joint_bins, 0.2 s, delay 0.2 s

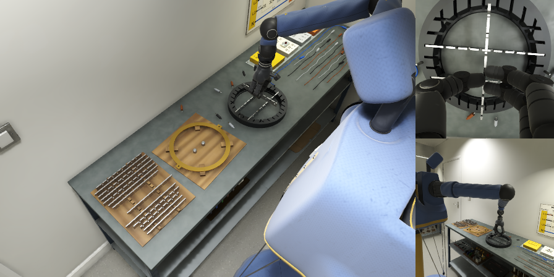R joints 96 71 -114 112 -71 -6 41, 611 -511 90, 0 1 -100, 2 100 1, 0, tips 0 -11 159, 15 9 160, -15 9 160. Torso joints 776. Camera 45 555 1233, 40 -47 -79, -76 -65 0

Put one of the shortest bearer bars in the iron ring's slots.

127 125 126 123 132 129 97 0 128 128 128 128 128 128 128 128 128 135
